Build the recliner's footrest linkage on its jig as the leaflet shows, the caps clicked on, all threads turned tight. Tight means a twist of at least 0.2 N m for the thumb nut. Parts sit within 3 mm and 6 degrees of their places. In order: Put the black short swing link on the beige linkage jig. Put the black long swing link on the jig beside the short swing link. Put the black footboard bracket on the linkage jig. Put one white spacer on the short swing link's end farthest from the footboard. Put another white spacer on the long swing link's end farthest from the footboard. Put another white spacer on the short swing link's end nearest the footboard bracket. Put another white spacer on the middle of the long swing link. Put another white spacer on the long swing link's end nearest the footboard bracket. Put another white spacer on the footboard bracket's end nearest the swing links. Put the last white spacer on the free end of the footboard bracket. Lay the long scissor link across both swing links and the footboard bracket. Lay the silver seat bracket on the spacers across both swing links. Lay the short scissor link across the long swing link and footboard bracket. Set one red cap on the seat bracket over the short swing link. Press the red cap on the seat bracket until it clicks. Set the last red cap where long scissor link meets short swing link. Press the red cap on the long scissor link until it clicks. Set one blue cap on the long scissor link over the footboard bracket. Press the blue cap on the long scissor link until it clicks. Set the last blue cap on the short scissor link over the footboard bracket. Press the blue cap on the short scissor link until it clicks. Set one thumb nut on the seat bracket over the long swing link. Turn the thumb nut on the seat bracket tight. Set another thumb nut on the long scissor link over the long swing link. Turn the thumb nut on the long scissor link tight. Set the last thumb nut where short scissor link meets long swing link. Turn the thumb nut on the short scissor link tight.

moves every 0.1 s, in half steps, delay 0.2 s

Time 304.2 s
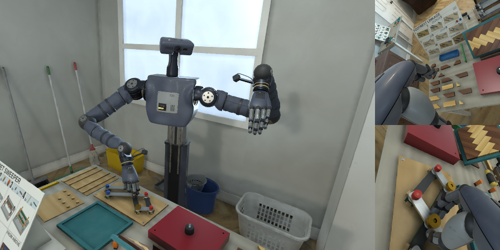C518 R441668488500600500547499412024t515528624i524567626m506566625r490540566l479539559e362600550 L564562451500600500527500596096t515512623i521394624m504394625r487393622l472396602e609567520

Rt500504499i500495499m500498499
Rt502518494i499488496m500491496r500500497l500500498
Rt503530488i498481494m499485494l501500497
R502502502500506500500t504533485i497479492m499484493r500500497
R502500504500522500500t505533485i497478492m499485494r500500497l501501497
R504500504500532500500r500500497
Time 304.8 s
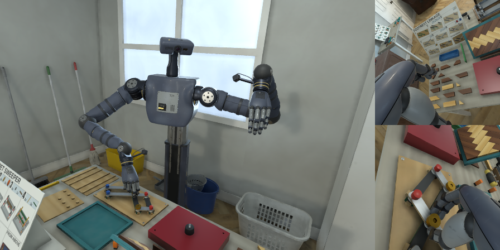C518 R441669488500600499547499412018t514532624i524566626m506563624r490540564l479539557e362601551 L564562451500600500527500596096t515512623i521394624m504394625r487393622l472396602e609567520

R506500504500536500500i496478492m500488495r500500497l500500498
R506500504502536500500t509530486r500500497l500500498
R504500504502536500500
R504500504500540500500t513530486r500501497l500501498
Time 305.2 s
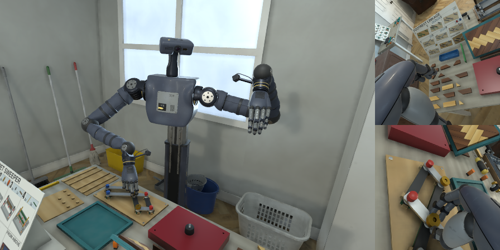C518 R441669488500600499525499403013t510534623i525565625m506561624r490540560l479540554e367607554 L564562451500600500527500596096t515512623i521394624m504394625r487393622l472396602e609567520

R504500504500544500500e534532500
R502500502500538500500t516530486m499486494l500501498 L500500502
R502500502t518530486i495480492r500501499
Rt521530486l500501499
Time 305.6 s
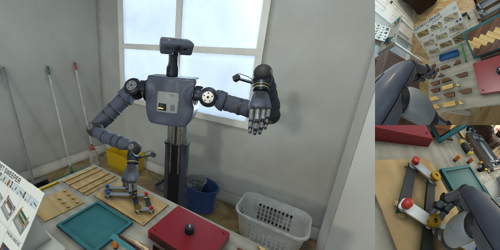C518 R441669488500600499493499400013t505535622i526563625m506562624r490541557l478541552e373613555 L564562451500600500527500596096t515512623i521394624m504394625r487393622l472396602e609567520

hold
Rt522531486i495479492r499502499
R502500504502510500500
R510498502502518498500t519530485i495476490m501495498
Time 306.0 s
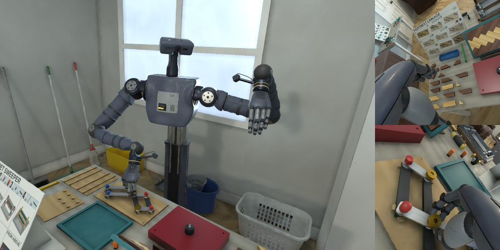C518 R441669488500600499491499400011t507536622i525564625m505559623r490542556l478542551e373613555 L564562451500600500527500596096t515512623i521394624m504394625r487393622l472396602e609567520

R514498500500526500500i495473488m501502501
R514498500500528500500
R516498500500520498500t508526487i494480493m500497498
R520498502500508498500i488485494
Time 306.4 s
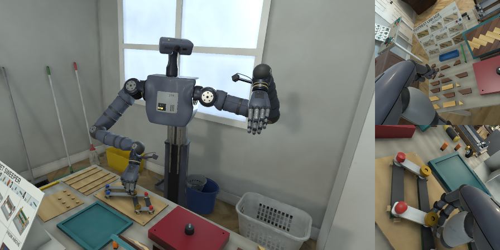C518 R439669488499600499476499403004t511540621i531564625m506553621r489543556l478542551e377617555 L564562451500600500528500596096t515512623i521394624m504394625r487393622l472396602e609567520

Rt509526488i489479493m500491497
hold
hold
Rt513517493i495479493m499495497r500500501l500500501
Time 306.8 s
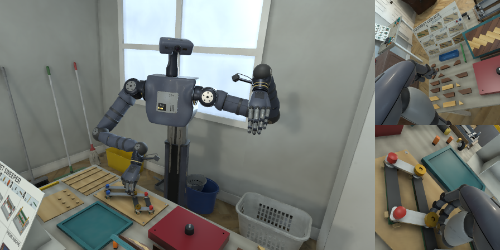C518 R440669488499600499469499405000t505547618i526565626m506552621r489543556l478542551e379618555 L564562451500600500527500596096t515512623i521394624m504394625r487393622l472396602e609567520

R514498502t510502499i497489496m500504500r500499502l500500503
Rt506484504i498501498m500514503r500499505l500499505
Rt507478505i498505499m500517504r500498505l501498504
Rt511477505i498505499m500517503l501499503
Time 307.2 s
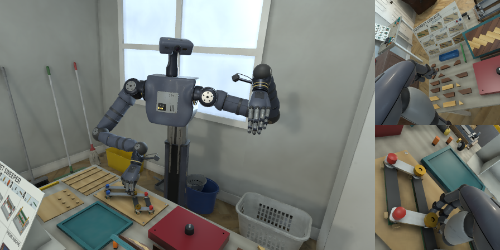C518 R440669488499600499470499405000t505545619i526565626m506553621r490542558l478542553e379618555 L564562451500600500527500596096t515512623i521394624m504394625r487393622l472396602e609567520

Rt510485503i499503500m500512503r500500502
Rt504496501m501508502r500500502l500500502
Rt500502500i500500501m500503501
R498500500500492498500i500499500m500497499r500500502l500500502
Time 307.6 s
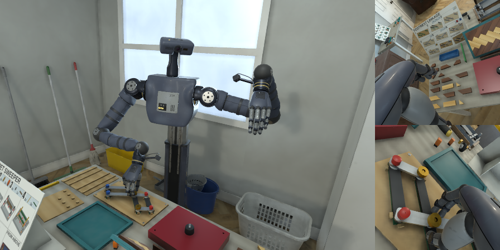C518 R442669489500600499470499405036t516520625i524570625m506573626r490541562l478540556e379618555 L565562451500600500527500596096t515512623i521394624m504394625r487393622l472396602e609567520

R498500500500478500500m500496499r500500502 L498500500
R498498500500470500500l501500501e468474496
R498498498500466500500m500498500l501499501 L500500502
R498500498500464500500r500499501
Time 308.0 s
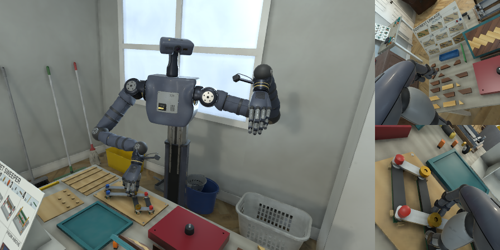C518 R442669489500600499481499402032t515523625i523570625m506571625r490541565l478540559e375615555 L564562451500600500527500596096t515512623i521394624m504394625r487393622l472396602e609567520

R498500500500464500500
R498498500500448500500
R500500500502420500500 L500498500
R498500498500426498500e454434476
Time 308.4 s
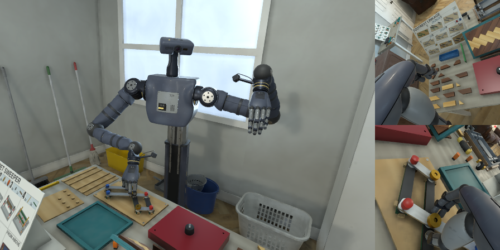C518 R441669488499600500509500400031t515523625i523570625m506570625r490540566l479539560e368609554 L564562451500600500527500596096t515512623i521394624m504394625r487393622l472396602e609567520

R496498498498464498500
R498498500500490498500
hold
Rt500506500i500495500m500495500
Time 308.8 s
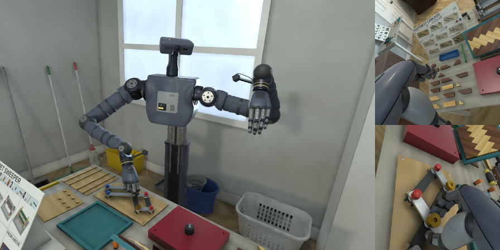C518 R441669488500600499548499412031t515523625i524570625m506570625r490540566l479539560e362600551 L564562451500600500527500596096t515512623i521394624m504394625r487393622l472396602e609567520

hold
Rt500505500i500499500m500495500
Rt500505500i500501500m500499500
Rt500505500
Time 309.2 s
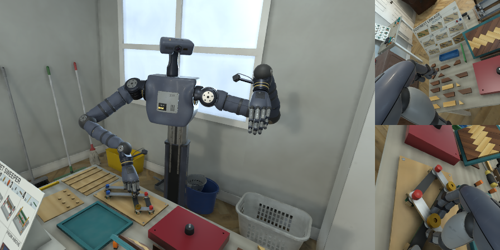C518 R441668488500600499548499412023t515529625i524568626m506566626r490540566l479539560e362600551 L564562451500600500527500596096t515512623i521394624m504394625r487393622l472396602e609567520

Rt500501499i500498499m500498499
Rt501511496i499492498m500492497r500500499l500500499
Rt502522491i498486496m499486494r500500497l500500497
Rt503531487i498482495m499483493l501500497
